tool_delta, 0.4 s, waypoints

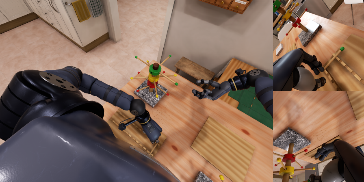R 314 519 336, -92 14 37, -3 91 -42, 42, tips 15 18 125, 24 76 126, 7 75 125, -9 40 66, -21 39 59. L 75 669 118, 10 99 2, -61 4 79, 12, tips 15 -33 125, 24 -60 126, 7 -60 125, -10 -41 66, -21 -39 60. Base. Head 38 59. Camera 762, 0 86 51, 100 0 0

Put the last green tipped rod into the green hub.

R500500500t500499499i500501500r500500500l500500500 L527445538516508474501t501500500m500500500r500500500l500500500 B500500500
